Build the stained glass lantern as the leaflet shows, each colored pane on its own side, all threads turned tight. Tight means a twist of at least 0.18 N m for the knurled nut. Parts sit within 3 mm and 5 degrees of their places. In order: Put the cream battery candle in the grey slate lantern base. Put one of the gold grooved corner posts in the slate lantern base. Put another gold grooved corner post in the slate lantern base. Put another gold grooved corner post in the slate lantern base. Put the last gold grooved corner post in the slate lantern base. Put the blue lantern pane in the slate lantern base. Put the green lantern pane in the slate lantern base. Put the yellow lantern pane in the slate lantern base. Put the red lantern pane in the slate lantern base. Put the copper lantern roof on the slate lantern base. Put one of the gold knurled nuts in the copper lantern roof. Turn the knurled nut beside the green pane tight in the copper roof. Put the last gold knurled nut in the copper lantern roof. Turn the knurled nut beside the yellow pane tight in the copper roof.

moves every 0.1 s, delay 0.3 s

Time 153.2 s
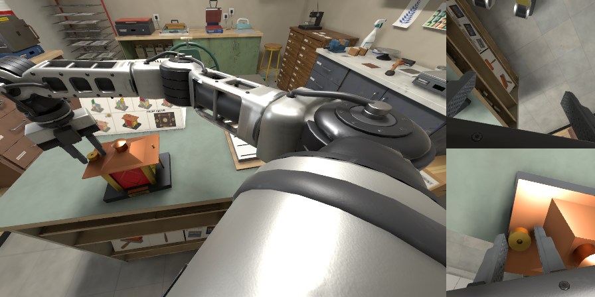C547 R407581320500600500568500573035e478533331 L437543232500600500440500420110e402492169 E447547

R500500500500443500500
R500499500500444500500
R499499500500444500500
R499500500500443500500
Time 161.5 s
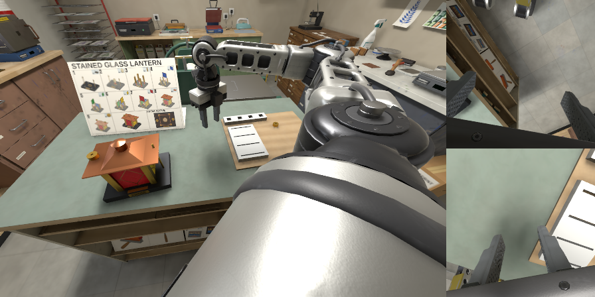C547 R490582360499600500568500574043e561531346 L437542232500600500440500420110e402492168 E447547

R547515522500479500500
R548514523500480500500
R548514523500481500500
R547514523500481500500
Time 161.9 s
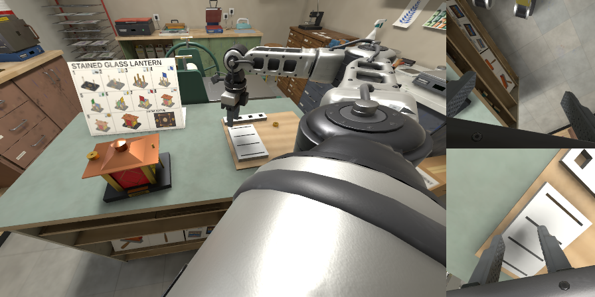C547 R510588370500600500541500591043e574529337 L437542232500600500440500420110e402492168 E447547

R547515523500482500500
R547514523500483500500
R546514522501485500500e506502495
R542513520501486500500
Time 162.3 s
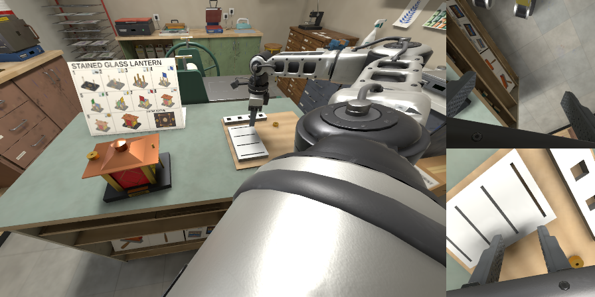C547 R533595382500600499510501599043e583526330 L437542232500600500440500420110e402492168 E447547

R536511518501488500500
R530509514500491499500
R523507511
R516505508500499500500
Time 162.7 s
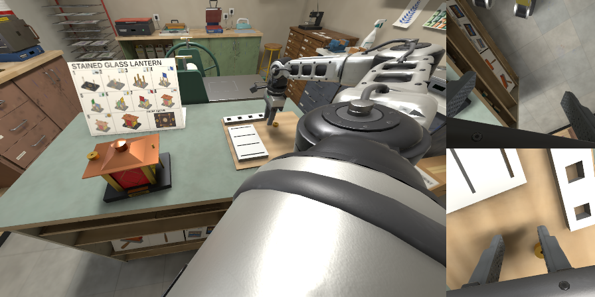C547 R550601390499600500491500600043e584527329 L437543232500600500440500420110e402492169 E447547

hold
hold
hold
hold
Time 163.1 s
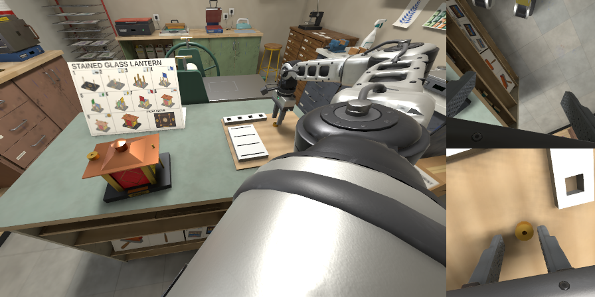C547 R561604395500600500483500599043e583527330 L437543232500600500440500420110e402492169 E447547

R501505501
R501511502
R501514502
R501514501
